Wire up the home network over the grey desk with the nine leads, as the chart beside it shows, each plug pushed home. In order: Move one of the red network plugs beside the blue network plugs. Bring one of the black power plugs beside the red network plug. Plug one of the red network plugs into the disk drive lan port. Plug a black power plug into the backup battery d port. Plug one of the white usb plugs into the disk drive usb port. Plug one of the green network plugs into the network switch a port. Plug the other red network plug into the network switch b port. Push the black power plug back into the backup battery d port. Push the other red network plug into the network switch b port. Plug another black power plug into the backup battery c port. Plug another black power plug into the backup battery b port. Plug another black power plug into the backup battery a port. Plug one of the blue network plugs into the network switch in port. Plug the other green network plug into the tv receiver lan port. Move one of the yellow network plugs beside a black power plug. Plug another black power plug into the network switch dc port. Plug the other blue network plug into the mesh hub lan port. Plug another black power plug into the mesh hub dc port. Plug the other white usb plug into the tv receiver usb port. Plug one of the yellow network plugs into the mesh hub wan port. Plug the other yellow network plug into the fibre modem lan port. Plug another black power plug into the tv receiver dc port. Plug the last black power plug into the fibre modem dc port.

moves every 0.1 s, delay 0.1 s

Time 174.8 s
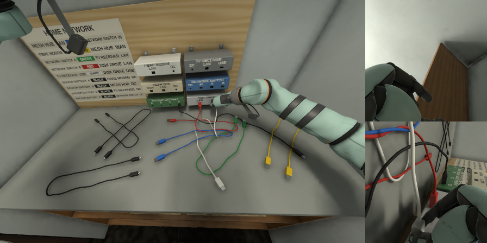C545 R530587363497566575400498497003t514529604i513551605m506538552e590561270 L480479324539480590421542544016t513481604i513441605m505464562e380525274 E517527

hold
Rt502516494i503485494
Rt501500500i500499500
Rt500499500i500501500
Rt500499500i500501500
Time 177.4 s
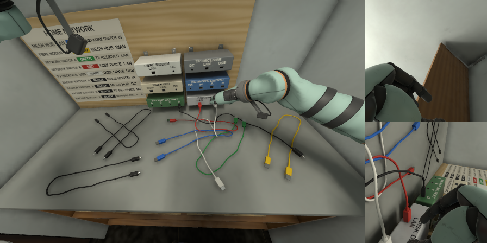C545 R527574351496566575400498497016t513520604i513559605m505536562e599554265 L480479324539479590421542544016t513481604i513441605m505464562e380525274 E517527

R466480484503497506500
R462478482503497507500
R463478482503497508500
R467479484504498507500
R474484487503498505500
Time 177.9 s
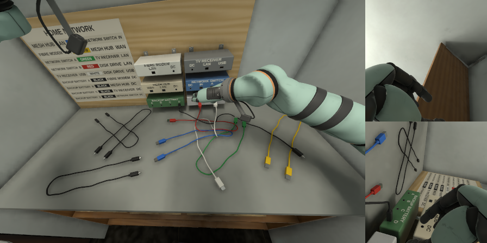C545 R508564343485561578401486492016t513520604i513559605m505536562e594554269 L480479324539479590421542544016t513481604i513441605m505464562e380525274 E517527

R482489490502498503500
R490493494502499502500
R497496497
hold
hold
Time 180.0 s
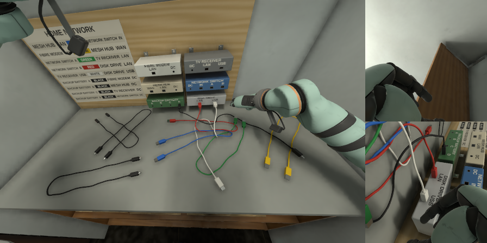C544 R550581349528568567408500538016t513520604i513559605m505536562e603572258 L480479324539479590421542544016t513481604i513441605m505464562e380525275 E517527

R501525499
R500516498
R500506498
hold
R500499499500501500500
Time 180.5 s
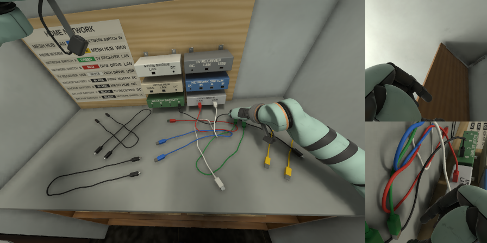C544 R550593349528568567408500538016t513520604i513559605m505536562e602579255 L480479324539479590421542544016t513481604i513441605m505464562e380525275 E517527

hold
R500498499
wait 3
R500498499
hold
hold
R501504500500499500500
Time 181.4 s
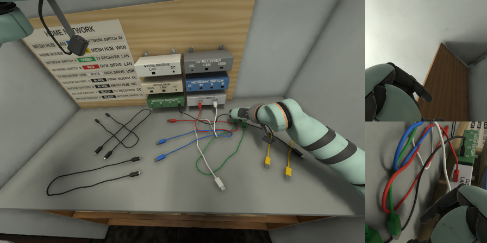C544 R550593349529568567408500539016t513520604i513559605m505536562e602579255 L480479324539479590421542544016t513481604i513441605m505464562e380525275 E517527

R501511500500498500500
R500514499501498500500
R500514499
R501512500500499500500
R500508499
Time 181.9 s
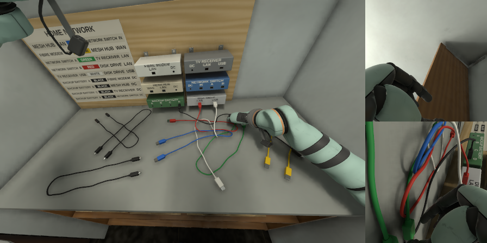C544 R550599349527568568407500537016t513520604i513559605m505536562e601583254 L480479324539479590421542544016t513481604i513441605m505464562e380525275 E517527

R500504498
hold
hold
hold
hold
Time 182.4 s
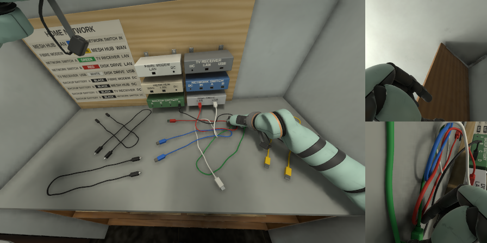C544 R550602349527568568407500536016t512520604i513559605m505536562e601584253 L480479324539479590421542544016t513481604i513441605m505464562e380525275 E517527

Rt501499500
Rt501501500i500499500
Rt501505500i500495500
R501499500
R501500500500501500500t500505500i500494500
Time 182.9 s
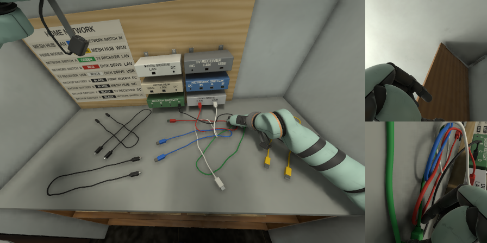C544 R550602349527568568407500536015t512520604i513559605m505536562e601584253 L481480325539479590421542544016t513481604i513441605m505464562e380525275 E517527

Rt500505500i500494500
Ri501494500
Rt501505500i501492500
Rt500505500i501491499
Rt500501500i501493499
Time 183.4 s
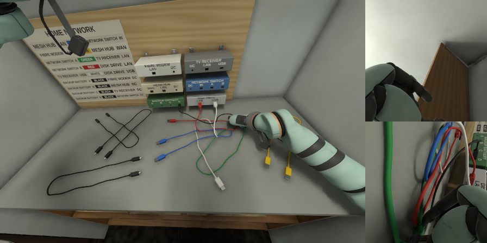C544 R550602350527568568407500537006t512527605i512554607m505536562e601584254 L481480325539479590421542544016t513481604i513441605m505464562e381525275 E517527

R501494500t501506498i502489497m500500499
R501485499t501511497i502485496m500500497e503489505
R497473499500498500500i502487496
R491465500500496500500t501508498i502491497m500500497
R482460501500494500500m500500497
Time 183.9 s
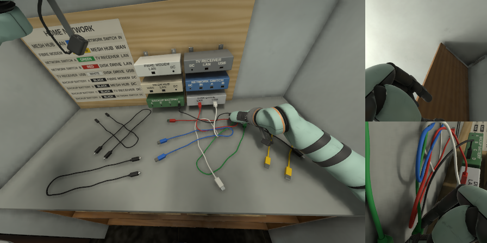C545 R549596349526568568407500536004t512526605i513549606m505537560e602580255 L480479324539479590421542544016t513481604i513441605m505464562e380525274 E517527

R474457502500491500500
R472455499500489500500i500493498m500500498
R473453495500488501500i500493498
R474454490500488501500
R474457487500489500500i501492498
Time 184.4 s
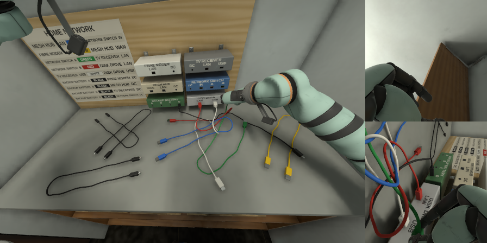C545 R536572350514568572402500519004t512526605i513549606m505537557e598566264 L480479324539479590421542544016t513481604i513441605m505464562e380525274 E517527

R477474492500490500500
R481495500500493500500
R488507508500496501500
R496511512
R501511512t502510498i502491497
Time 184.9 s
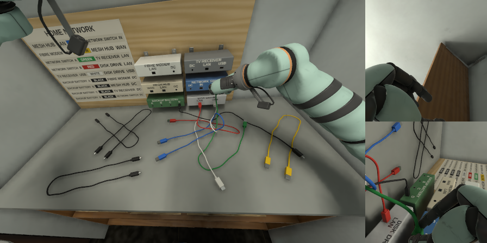C544 R524563349502568573400500503004t512526605i513549606m505537557e592561269 L480479324539479590421542544016t513481604i513441605m505464562e381525275 E517527

R501509510t501509498i501492497
R501505506
Ri501493498
R500499499
hold
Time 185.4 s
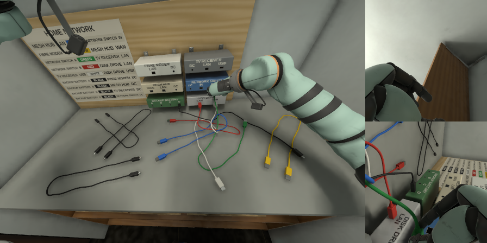C545 R524568354502568573400499503004t511526605i513549606m505537557e589563270 L480479324539479590421542544016t513481604i513441605m505464562e380525274 E517527

hold
R501497500499501500500
R500496501497502501500
R500497502495502502500
R500497503495502502500
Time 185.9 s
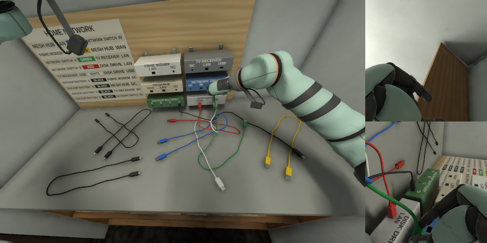C544 R524567354503570571400499505004t511526605i513549606m505537557e588562271 L480479324539479590421542544016t513481604i513441605m505464562e380525274 E517527

R500497504
R501498504499501500500
R501498504
R501498503t503509498
R500498501
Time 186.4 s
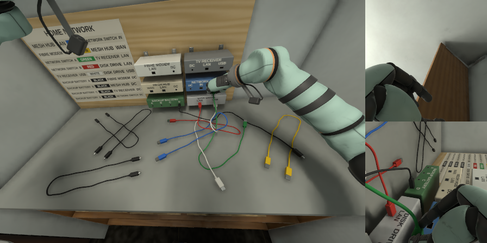C545 R524567357503574567400498507004t511526605i513549606m505537557e585560273 L480479324539479590421542544016t513481604i513441605m505464562e380525274 E517527

R501498501
R501498501
R500498501
R500498501
Rt500509497
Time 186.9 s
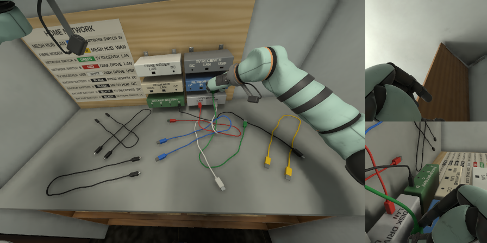C544 R524567359503574567400498507004t513526605i514549606m505537557e584559273 L480479324539479590421542544016t513481604i513441605m505464562e380525274 E517527

Rt500510497i501491497m500500499
Rt499511497i501489497
Rt500512496i502488495m500501498
R502499500t501520493i504480492
R503499502t502530487i506472485
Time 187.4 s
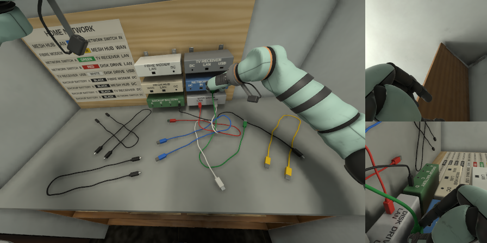C544 R524567359503574567400498507004t514527605i513549606m505537555e584559274 L480479324539479590421542544016t513481604i513441605m505464562e380525275 E517527

R503499503t503533484i507469482m500500499
R503499503t502532484
R503500504m500500498
R503500506
R503500507
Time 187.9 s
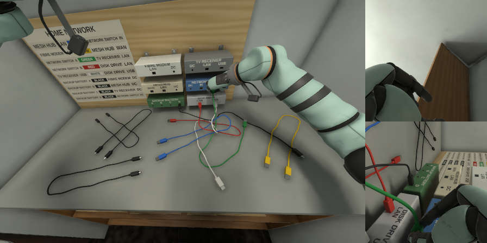C544 R524567360503574567400498507002t515528605i513548606m505538554e584559274 L481479325539479590421542544016t513481604i513441605m505464562e381525275 E517527

R502500506t499530485
hold
Rt495529486
hold
hold
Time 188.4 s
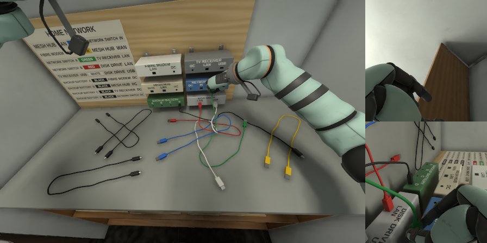C544 R524567361503574567400498507001t519529604i513549606m505538553e583559275 L481479325539479590421542544016t513481604i513441605m505464562e381526276 E517527

Rt493529486
hold
Ri507468481
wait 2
Rt492529486
hold
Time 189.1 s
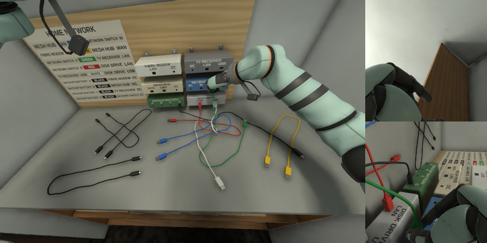C544 R524567361503574567400498507001t519529604i513549606m505538553e583559275 L481479325539479590421542544016t513481604i513441605m505464562e381526276 E517527

R504501505t492531484i507466479
R505502506i507465478
R506502507t499532483i507467480
R506502508
R505502508t500532483
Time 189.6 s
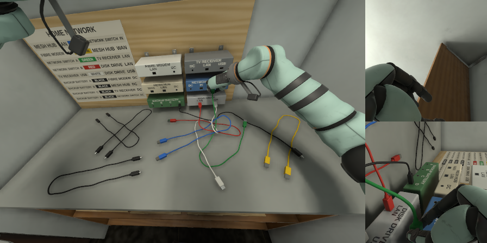C544 R525567362503574567400498507001t518529604i514549606m505538553e583559275 L481479325539479590421542544016t513481604i513441605m505464562e381526276 E517527

hold
R503499503
hold
hold
hold
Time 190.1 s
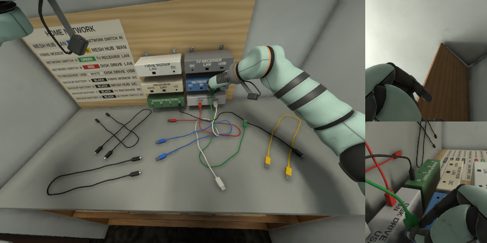C544 R525568363503574567400498507000t521530604i513549606m505538553e582558275 L481479324539479590421542544016t513481604i513441605m505464562e381525275 E517527

R502498502t496533482i508464477
R502497503t496534480i508463475
R501496503
R501497504
hold
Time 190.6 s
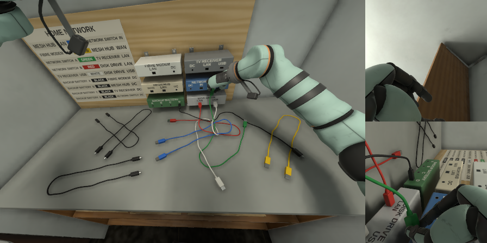C544 R525567363503574567400498507000t522531603i513549606m505538553e581558275 L481479324539479590421542544016t513481604i513441605m505464562e381525275 E517527

Rt492532482
hold
hold
Rt490530483i508462474
hold
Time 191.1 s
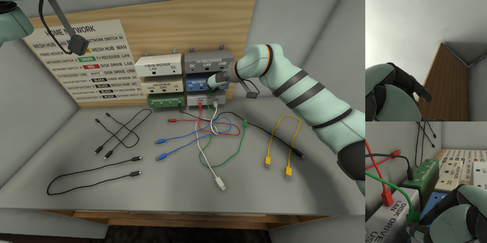C544 R525567364503574567400498507000t524534603i513549606m505538553e581558275 L481479325539479590421542544016t513481604i513441605m505464562e381525275 E517527

hold
hold
Rt489530483i508461473
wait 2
R502499494t486524488i507465479
R501498486t484519491i506470484
R500498483t485517493i505473487
R499498483t491516493i504478490
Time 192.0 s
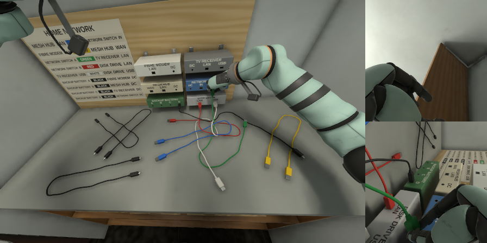C545 R525567360503574568400498507002t513528605i513549606m505538553e583558274 L481479324539480590421542544016t513481604i513441605m505464562e381525274 E517527

R499498485t502517494i504480491
R500498488t509516496i502484493
Rt513514497i502487494
Rt513514498i502489496
Rt511510498i501493498
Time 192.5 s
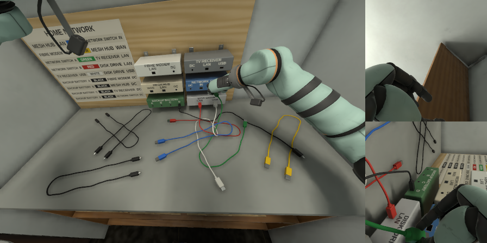C544 R524567355503574568400498507003t505526604i514545605m505538553e587560272 L480479324539479590421542544016t513481604i513441605m505464562e380525274 E517527

Rt508509498i501495498m500500501
Ri501495498m500500502
Rt504508498
Rm500500502
hold
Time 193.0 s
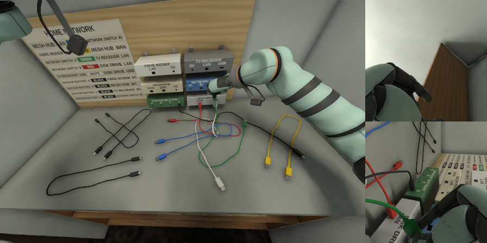C544 R524567355503574568400498507003t513528605i514548606m505538554e587560272 L480479324539479590421542544016t513481604i513441605m505464562e380525274 E517527

hold
hold
hold
R500496488m500499501
R500493477500499501500
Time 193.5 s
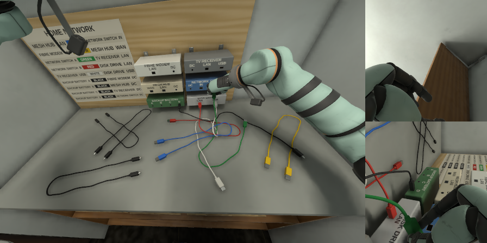C545 R524567354503574568400498507003t514527605i513549606m505538555e587560272 L480479324539479590421542544016t513481604i513441605m505464562e380525274 E517527

R499491466499496501500
R497491459498493500500t502510497i501491497m500500499
R493497463497485500500t503511497i501490497
R489503470495477499500t503512496i501489496m500501498
R488506474494474499500t503514496i502488496
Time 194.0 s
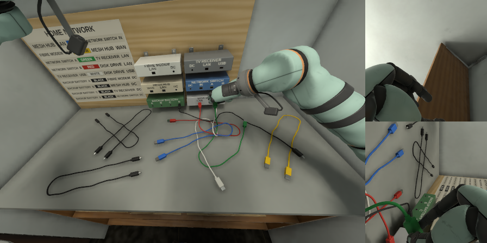C544 R521565336492576565401498490003t516527605i513549606m505537555e595561267 L480479324539479590421542544016t513481604i513441605m505464562e380525275 E517527

R488506475494474499500i502487496m500501498
R488505476495474498500
R487505476495473498500
R487505476495474497500t500513496
R487506476495474496500
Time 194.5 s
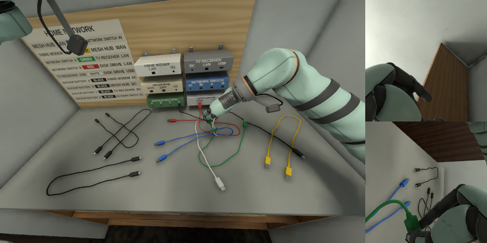C544 R513569322466582546417498444003t518528605i513549606m505538553e592560269 L480479324539479590421542544016t513481604i513441605m505464562e380525275 E517527

R487506476496474496500
R487506476496474496500
R487506477497474495500
R487506477497474495500
R487506476498475495500
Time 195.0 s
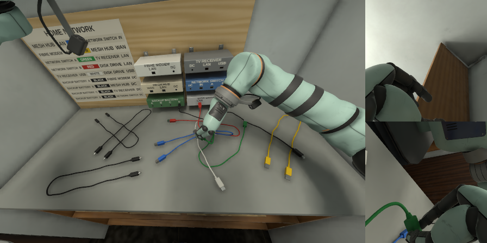C545 R506574309457588520455499411003t517528605i513549606m505538553e584555274 L480479324539479590421542544016t513481604i513441605m505464562e380525274 E517527

R487507477499475495500
R488510479499475494500
R488512480500475494500
R489515482501474495500
R490517483501474495500
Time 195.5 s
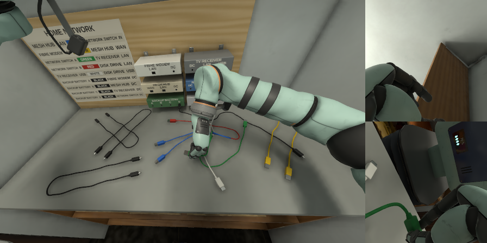C545 R498580297462592498503499400003t517528605i513549606m505538553e571547279 L480479324539479590421542544016t513481604i513441605m505464562e381525274 E517527

R491518484502475494500
R491518484502475494500
R491518485502476495500
R492517486503478496500
R495517489503485498500
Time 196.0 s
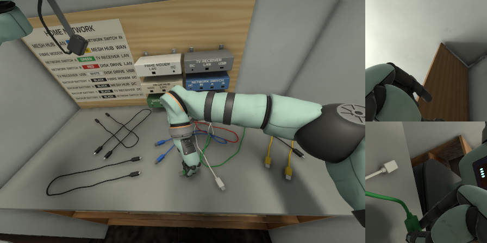C545 R494591289475596485549499413003t517528605i513549606m505538553e555542280 L481479324539479590421542544016t513481604i513441605m505464562e381525275 E517527

R498517494502493499500
R500514497500497500500t501511496i502488496
R500510498500499500500t499508497i501491497
R500505498t498507498i501492498m500499501
Ri501493498m500499502
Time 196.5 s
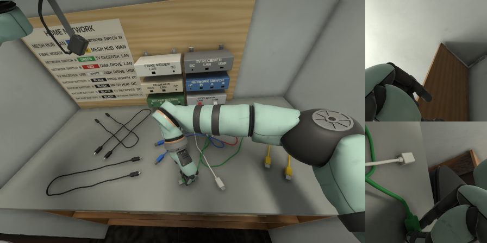C545 R492600287479596484559500419004t517527605i513549606m505538553e549544280 L481479324539479590421542544016t513481604i513441605m505464562e381525275 E517527

hold
Rm500500502
Rt501506498i501494498m500500501
Rt500502500i500498500m500500499
Rt500499500i500501500m500500499
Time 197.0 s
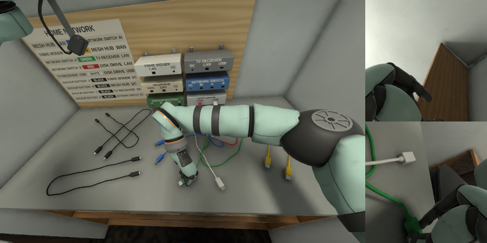C545 R493600287479596485559500419004t515527605i513549606m505537556e550544280 L481479324539479590421542544016t513481604i513441605m505464562e381525275 E517527

Rt500499500i500501500
Rt500498500i500502500
Rt501498500i500503500
Rt500495499i499507499m500500501
Rt499492499i499509499m500499503
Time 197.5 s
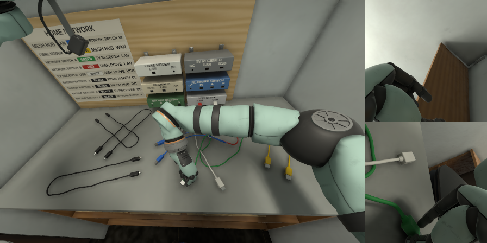C544 R493600287479596485559500419009t515523605i513553607m505537555e550544280 L481479324539479590421542544016t513481604i513441605m505464562e381525275 E517527

Rt498494499i499507499m500498504
Rt498499500i500503500m500498504
R501498499m500499503
R501490499m500500502
R501481498
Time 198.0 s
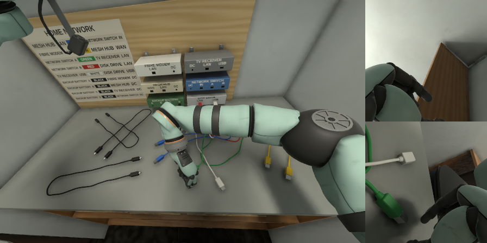C545 R493599287479596485558500419016t513519605i512560606m505535560e550544280 L481479324539479590421542544016t513481604i513441605m505464562e381525275 E517527

R500478498m500501501
R500481498m500501501
R501489498m500501501
R501495499m500501501
Rm500501501
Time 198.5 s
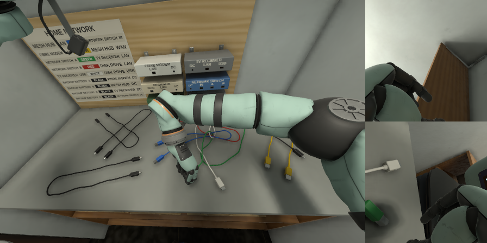C544 R493591287479596485559500419016t513519605i512560606m505536561e550538280 L481479324539479590421542544016t513481604i513441605m505464562e381525275 E517527

hold
hold
hold
R501500498
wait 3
R501491498
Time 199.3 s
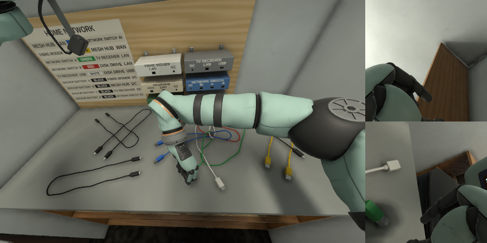C545 R493591287479596485559500419017t513519605i512560606m506537562e550538280 L481479324539479590421542544016t513481604i513441605m505464562e381525275 E517527

R501482498
R501474499e499488498
R500470499
R500475498
R501483498
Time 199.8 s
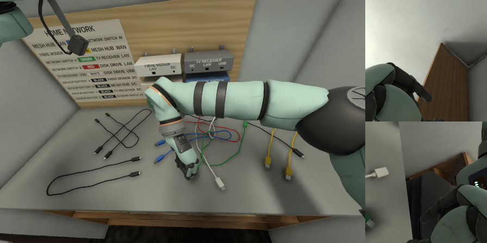C544 R493581287479596485558500419017t513519605i512560606m506537562e550532279 L481479324539479590421542544016t513481604i513441605m505464562e381525275 E517527

R501491499
hold
R501498498
hold
B500499501
B501492511
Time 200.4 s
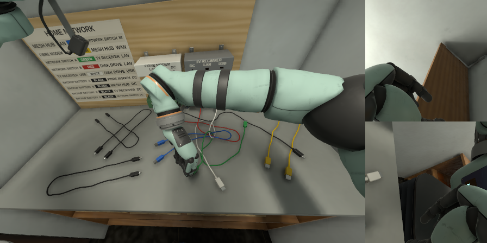C544 R493577287479596485558500419017t513519605i512560606m506537562e550529278 L481480324539479590421542544016t513481604i513441605m505464562e381525275 E517527

B504481528
B507469544
B508462553
B509460556
B508464551
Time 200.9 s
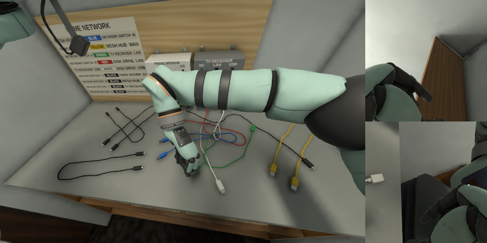C544 R493577287479596485558500419017t513519605i512560606m506537562e551529278 L481480324539479590421542544016t513481604i513441605m505464562e382525275 E517527

B505473537
B503486519
hold
hold
hold
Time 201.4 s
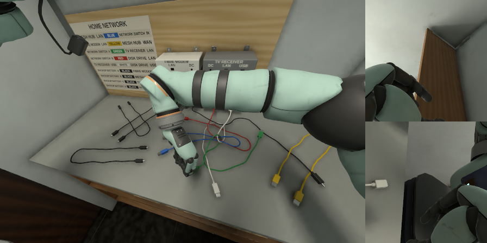C544 R492577287479596485559500419017t513519605i512560606m506537562e549529279 L480479324539479590421542544016t513481604i513441605m505464562e380525275 E517527

hold
hold
hold
hold
hold
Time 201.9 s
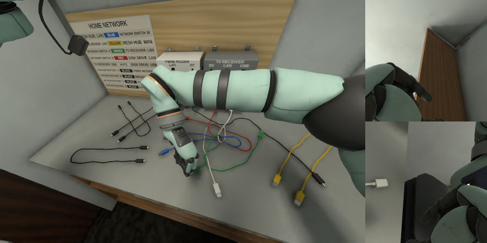C544 R493577287479596485558500419017t513519605i512560606m506537562e550529278 L481479324539479590421542544016t513481604i513441605m505464562e381525275 E517527

hold
R504499501498501504500
R509499505495501508500
R516500511491502512500
R521502517489503516500
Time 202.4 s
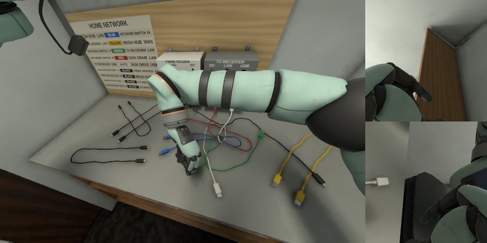C544 R494577288473594481558500418017t513519605i512560606m506537562e553531279 L481480324539479590421542544016t513481604i513441605m505464562e381525275 E517527

R520509516488503519500
R517517512488503519500
R512526508489502517500
R506530503492502514500
R502526500496501507500
